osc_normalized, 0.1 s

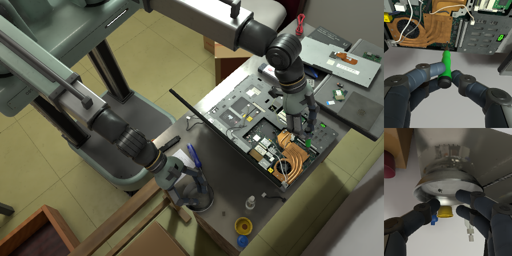R 681 -124 37, 70 10 -71, -15 99 -1, 20, tips 0 -19 146, 12 18 147, -12 18 147. L 833 176 133, 51 -5 -86, 11 99 1, 6, tips 0 11 145, 12 -11 146, -12 -14 146. Camera 864 -259 828, -36 32 -87, 78 62 -10

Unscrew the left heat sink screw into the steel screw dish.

[0.000, 0.000, 0.000, 0.000, 0.000, 0.000, 0.69, 0.000, 0.000, 0.000, 0.000, 0.000, 0.000, 0.000, 0.000, 0.000, -0.003, -0.006, 0.001, -0.078, -0.004, 0.318, 1.00, 0.000, 0.000, 0.000, 0.000, 0.000, 0.000, 0.000, 0.000, 0.000]
